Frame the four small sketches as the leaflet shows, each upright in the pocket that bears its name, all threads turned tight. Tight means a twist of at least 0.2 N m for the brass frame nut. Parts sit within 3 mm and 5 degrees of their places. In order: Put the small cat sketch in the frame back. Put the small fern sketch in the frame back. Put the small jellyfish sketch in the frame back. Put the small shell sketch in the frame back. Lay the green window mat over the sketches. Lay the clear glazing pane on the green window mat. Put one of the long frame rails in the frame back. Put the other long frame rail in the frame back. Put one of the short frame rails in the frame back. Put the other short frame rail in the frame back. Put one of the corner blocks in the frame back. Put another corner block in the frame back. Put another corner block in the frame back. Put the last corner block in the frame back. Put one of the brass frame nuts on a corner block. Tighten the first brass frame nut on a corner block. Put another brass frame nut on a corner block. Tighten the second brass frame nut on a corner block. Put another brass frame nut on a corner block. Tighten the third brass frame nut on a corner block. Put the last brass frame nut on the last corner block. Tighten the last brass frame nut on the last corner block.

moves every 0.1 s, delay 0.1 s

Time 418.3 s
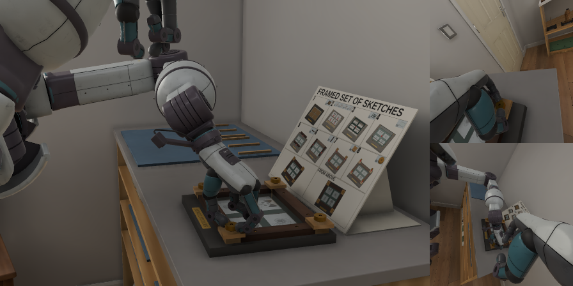C514 R476512420500600500537500593016t524532633i526584635m508555593e432545334 L508597461501600499424501565009t524462632i526423635m509444578e466532592

L500501499498535501500
L500501499499533501500
L500501499499533500500
L499502499499534501500
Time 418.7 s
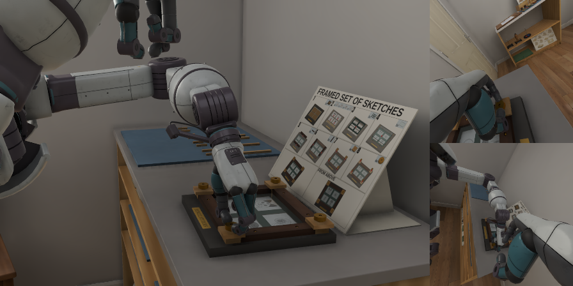C514 R476512419500600500537500593016t524532633i526584635m508555593e432545334 L508597461501600498465502593009t524463632i526423635m509444578e465540594

L499501499499534501500
L499501499500535501500
L499501498500539501500e510527472
L499501498500543501500e512517463
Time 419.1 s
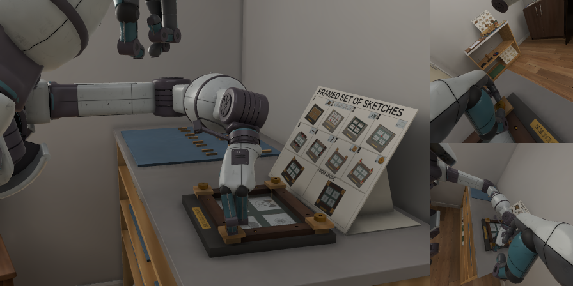C514 R476512419500600500537500593016t524532633i526584635m508555593e432545334 L508597460500600497517503599009t524463632i526423635m509444578e469553587

L499501498500546501500e513507456
L499501499501549500500e513498449
L498501499501551500500e512482445
L498501499501552500500e510474442
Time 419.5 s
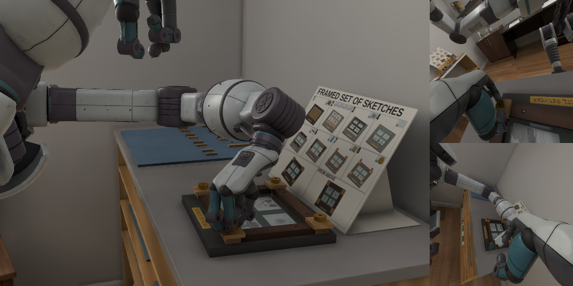C514 R476512419500600500537500593016t524532633i526584635m508555593e432545334 L508597460499600497577503563009t525463632i526423635m509444578e474552567

L498501499502547500500e506471446
L498501500502538500500t500494498e503476456
L499500500502524500500t499497499i500503498
Lt499500500i500501500
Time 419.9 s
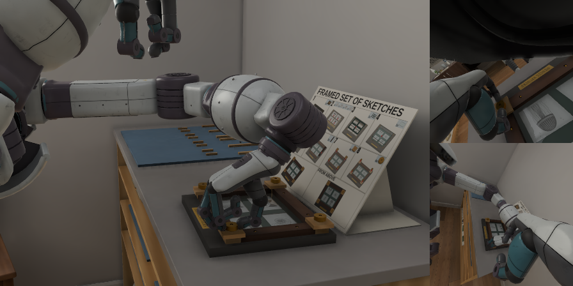C514 R476512419500600500537500593016t524532633i526584635m508555593e432545334 L507597459498600498599502514010t526464633i526423636m509444578e475544550

L500501501501503500500i500500499
Lt499501500i500499500
hold
Lt500502500i500499500
Lt500506500i500494500m500501502
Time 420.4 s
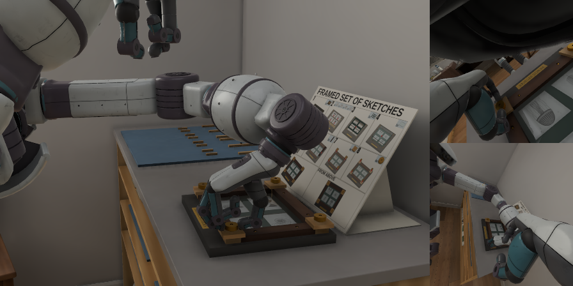C514 R476512419500600500537500593016t524532633i526584635m508555593e432545334 L507597459498600499599502511013t525465633i526421636m509444578e475544549

Lt499506500i499493499m500501507
Lt499503500i499496499m500501511
L500500500500499500500t499499501m500501509
L500499500500491500500t500497500i500501500m500500507
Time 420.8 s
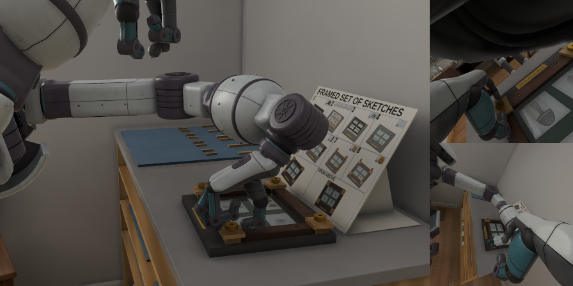C514 R476512419500600500537500593016t524532633i526584635m508555593e432545334 L507597459498600499599502511020t524470633i525415635m509446588e476544549

L501498500500480500500t500498500e499499521
L502497501500468500500
L501496502500458500500m500500501e495497548
L501497502499453500500e492492555
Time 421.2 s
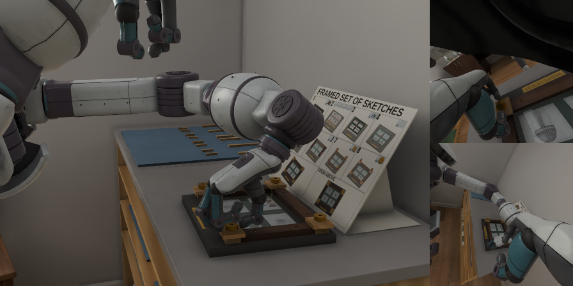C514 R476512419500600500537500593016t524532633i526584635m508555593e432545334 L508596459498600500585501553017t524468633i525416635m509446592e475543562

L501498502498453500500
L501500502498458500500e488487548
L501502502498466500500
L500501501498478500500
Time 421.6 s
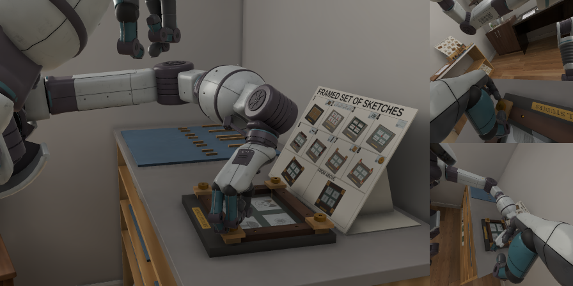C514 R476512420500600500537500593016t524532633i526584635m508555593e432545334 L508596460499600499539501592017t524468633i525416635m509446592e470537580

L500501500
hold
hold
L501501501
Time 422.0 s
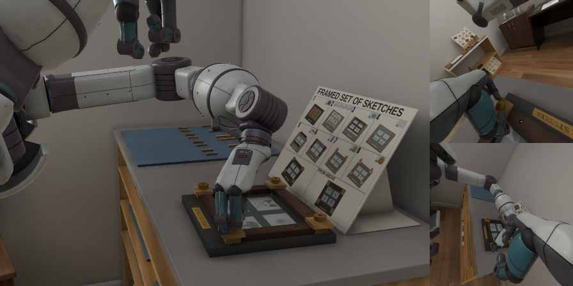C514 R476512419500600500537500593016t524532633i526584635m508555593e432545334 L508596460499600498532503595017t524468633i525416635m509446592e469537583

L501502501t500496500i500504500
Lt500493500i501507500
L500501500t500490500i501510500
L500501500t500499499i500501499
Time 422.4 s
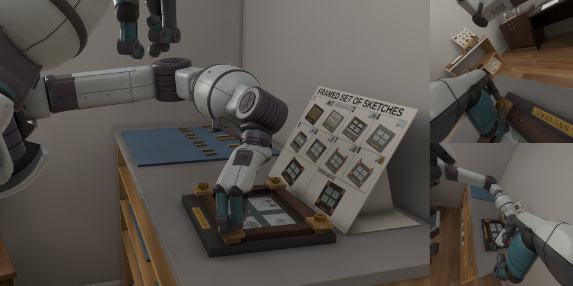C514 R476512419500600500537500593016t524532633i526584635m508555593e432545334 L508597460499600497532503595009t524463633i526421635m509446592e469537583

Lt501493496i501507496m500500497
Lt502485492i503515491m500501496
Lt503481491i504518490m500500496
Lt502482492m500500496
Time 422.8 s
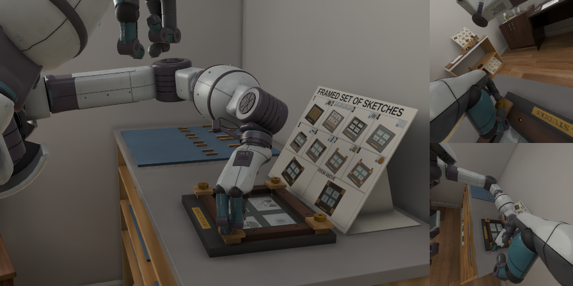C514 R476512419500600500537500593016t524532633i526584635m508555593e432545334 L508597460499600497532503595006t525461632i527423634m509446589e469537583

Lt502480492i504519491m500500496
Lm500500496
L499499500500506500500m500500496
L498500500500512500500e504504489
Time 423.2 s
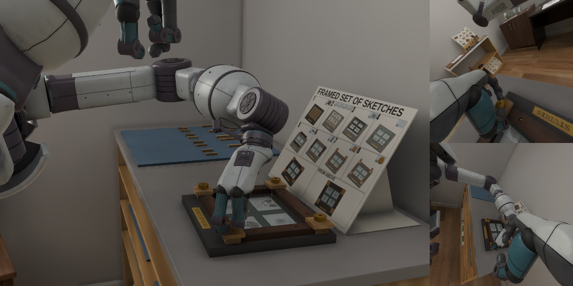C514 R476512419500600500537500593016t524532633i526584635m508555593e432545334 L509597460499600497534503594005t524460632i534423635m509446584e470538583

L498500500500515500500t503481491i497519490m500500496
L498499500500514500500
L498500500500509500500
Li498520489m500498499
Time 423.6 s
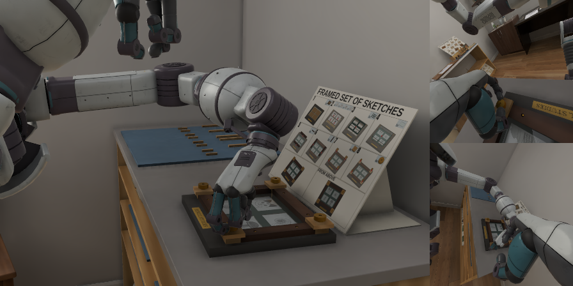C514 R476512419500600500537500593016t524532633i526584635m508555593e432545334 L509597460498600497549503587006t525460632i533423635m509446580e471540578

hold
hold
Lt503491496i493511494
Lt502502501i497499500m500501500
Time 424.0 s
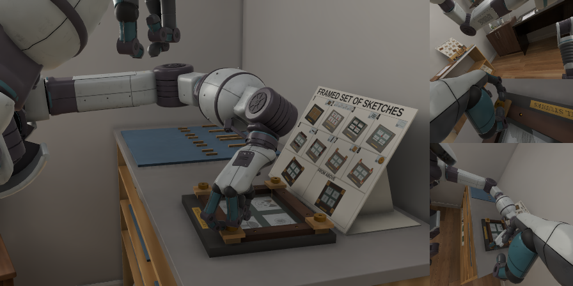C514 R475512420500600500537500593016t524532633i526584635m508555593e432545334 L508597461498600497550503587003t523459632i537427634m509444579e471541579

Li499496501
Lt501501500i501496501
Lt501501500i500497501
Li499497500m500501501
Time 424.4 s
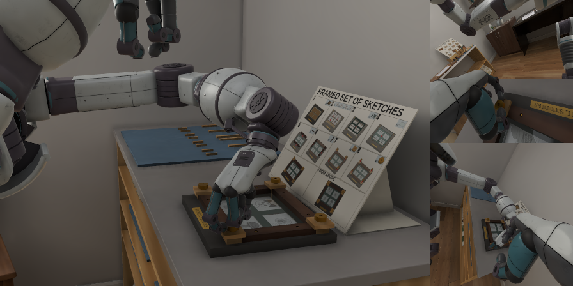C514 R476512419500600500537500593016t524532633i526584635m508555593e432545334 L508597460498600497550503586009t525462633i535422635m509445579e471541578

Lt499506501i497494500m500501505
Lt499508502i494492500m500500507
Lt499506500i494495500m500500508
Lm500500508
